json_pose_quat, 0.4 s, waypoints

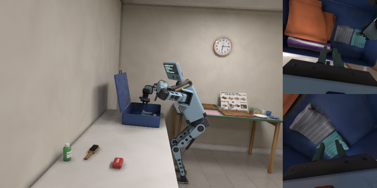R 523 26 102, 1 -7 -100, 88 -47 5, 35. L 389 197 240, 33 1 -94, 2 -100 0, 20. Base. Camera 271 2495 662, 12 -98 -16, -99 -13 6
{"right": {"position": [0.523, 0.026, 0.102], "rotation": [0.035, 0.858, 0.513, -0.013], "gripper": 0.035}, "left": {"position": [0.389, 0.197, 0.240], "rotation": [0.002, -0.985, -0.008, -0.170], "gripper": 0.020}, "base": [0.000, 0.000, 0.000]}

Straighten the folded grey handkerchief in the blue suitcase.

{"right": {"position": [0.516, 0.040, 0.074], "rotation": [0.001, 0.747, 0.665, -0.002]}}
